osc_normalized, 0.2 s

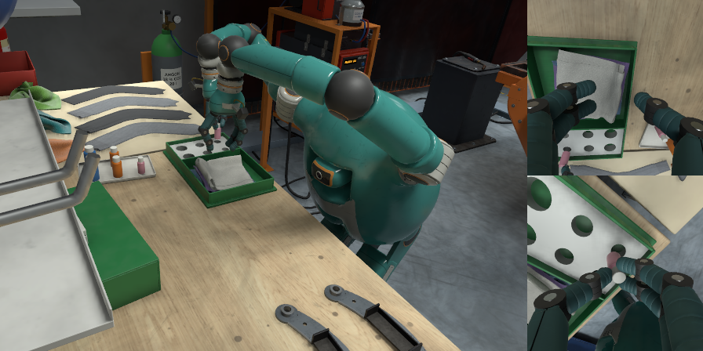R 291 -354 92, -6 10 -99, -84 -54 0, 4, tips 0 -11 144, 12 9 146, -12 11 146. L 426 -126 155, 8 -7 -99, 99 -12 9, 39, tips 0 29 145, 12 -28 146, -12 -28 146. Base. Camera 978 697 654, -56 -66 -51, -79 61 7

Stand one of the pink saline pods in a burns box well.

[-0.023, 0.007, -0.023, 0.000, 0.000, 0.000, 1.00, 0.000, 0.000, 0.000, 0.000, 0.000, 0.000, 0.000, 0.000, 0.000, 0.000, 0.000, 0.000, 0.000, 0.000, 0.000, 0.38, 0.000, 0.000, 0.000, 0.000, 0.000, 0.000, 0.000, 0.000, 0.000, 0.000, 0.000, 0.000]
